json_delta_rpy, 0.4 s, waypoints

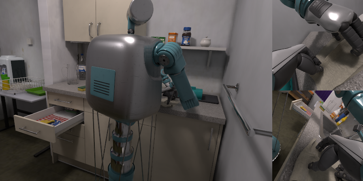R 414 -31 316, 0 0 -100, 2 100 0, 57, tips 15 11 124, 22 84 125, 4 82 126. L 531 -34 317, 0 -3 -100, 2 100 -3, 2, tips 13 -33 125, 18 -49 125, 5 -51 124. Base. Camera -669 -625 706, 76 61 -25, 64 -77 5

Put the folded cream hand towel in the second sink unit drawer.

{"right": {"position": {"x": -2.3, "y": -0.1, "z": -0.1}, "grip": 0.63, "thumb": {"thumb_x": 0.1, "thumb_y": -0.9, "thumb_z": -0.2}, "index": {"index_x": 0.0, "index_y": 0.9, "index_z": -0.2}, "middle": {"middle_x": 0.0, "middle_y": 2.0, "middle_z": -0.3}}, "left": {"position": {"x": 0.0, "y": 0.0, "z": -0.1}, "grip": 0.00, "thumb": {"thumb_x": 3.9, "thumb_y": -25.7, "thumb_z": -9.2}, "index": {"index_x": 1.9, "index_y": 13.9, "index_z": -5.9}, "middle": {"middle_x": 0.1, "middle_y": 3.9, "middle_z": -1.9}}, "base": {"forward": -0.2, "left": 0.0, "turn_left": 0.0}}
